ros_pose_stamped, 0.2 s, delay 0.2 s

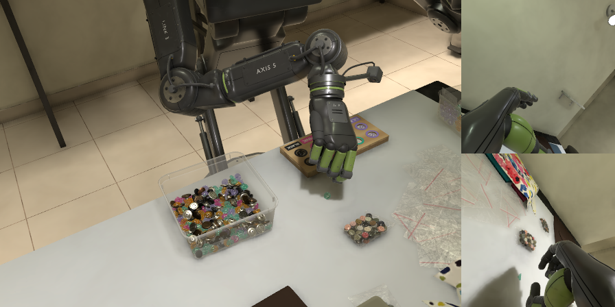R 515 -33 52, 7 -30 -95, 100 -1 8, 14, tips 17 26 106, 17 66 107, 6 43 74, -10 40 66, -21 39 60. L 544 133 390, 38 -92 -11, -91 -35 -22, 96, tips 15 12 123, 21 -106 124, 4 -106 125, -13 -107 122, -28 -104 102. Camera 1066 -311 602, -77 15 -62, 26 96 -9
right_pose: {position: {x: 0.5151, y: -0.0334, z: 0.0522}, orientation: {x: 0.705, y: 0.692, z: -0.079, w: 0.135}}
right_gripper: {position: 0.0137}
right_thumb: {thumb_x: 0.0173, thumb_y: 0.0258, thumb_z: 0.1063}
right_index: {index_x: 0.0174, index_y: 0.0658, index_z: 0.1072}
right_middle: {middle_x: 0.0063, middle_y: 0.0433, middle_z: 0.0740}
right_ring: {ring_x: -0.0098, ring_y: 0.0401, ring_z: 0.0663}
right_little: {little_x: -0.0213, little_y: 0.0390, little_z: 0.0596}
left_pose: {position: {x: 0.5442, y: 0.1327, z: 0.3896}, orientation: {x: 0.570, y: -0.482, z: 0.591, w: 0.306}}
left_gripper: {position: 0.0960}
left_thumb: {thumb_x: 0.0150, thumb_y: 0.0120, thumb_z: 0.1231}
left_index: {index_x: 0.0211, index_y: -0.1056, index_z: 0.1242}
left_middle: {middle_x: 0.0040, middle_y: -0.1062, middle_z: 0.1253}
left_ring: {ring_x: -0.0126, ring_y: -0.1069, ring_z: 0.1215}
left_little: {little_x: -0.0281, little_y: -0.1044, little_z: 0.1022}

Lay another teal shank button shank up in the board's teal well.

right_pose: {position: {x: 0.5171, y: -0.0364, z: 0.0388}, orientation: {x: 0.630, y: 0.747, z: -0.110, w: 0.183}}
right_gripper: {position: 0.0121}
right_thumb: {thumb_x: 0.0173, thumb_y: 0.0279, thumb_z: 0.1062}
right_index: {index_x: 0.0172, index_y: 0.0662, index_z: 0.1080}
right_middle: {middle_x: 0.0063, middle_y: 0.0438, middle_z: 0.0741}
right_ring: {ring_x: -0.0098, ring_y: 0.0401, ring_z: 0.0659}
right_little: {little_x: -0.0213, little_y: 0.0392, little_z: 0.0593}
left_pose: {position: {x: 0.5441, y: 0.1326, z: 0.3896}, orientation: {x: 0.570, y: -0.482, z: 0.591, w: 0.306}}
